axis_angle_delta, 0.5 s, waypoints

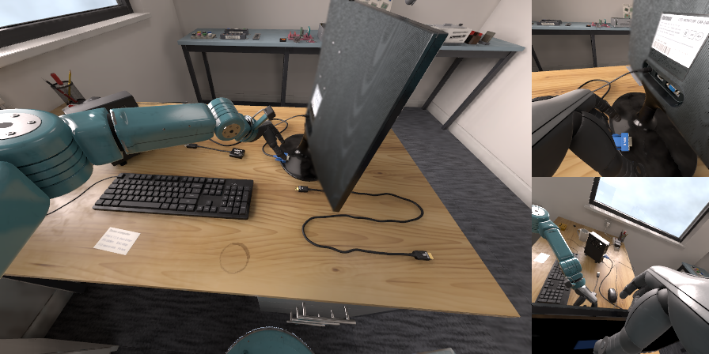R 616 -239 422, -20 17 -97, 64 77 0, 49, tips 15 3 124, 16 91 125, 6 44 74. L 645 -103 84, -16 -64 -75, -99 11 12, 50, tips 15 -2 124, 15 -91 126, 6 -43 74. Base. Camera 222 -8 441, 65 -7 -75, -10 -99 0

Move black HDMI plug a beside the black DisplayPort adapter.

right position: 0.0 0.0 0.0; rotation: -0.46 0.61 -0.64 0.5; gripper: 4.9; thumb: 0.0 0.0 0.0; index: 0.0 0.0 0.0; middle: 0.0 0.0 0.1
left position: -8.6 -1.9 -4.2; rotation: 0.77 -0.55 -0.33 13.5; gripper: 2.5; thumb: 0.1 -1.6 -1.7; index: 0.1 1.8 -1.8; middle: 0.0 0.0 0.0
base: 0.0 0.0 0.0
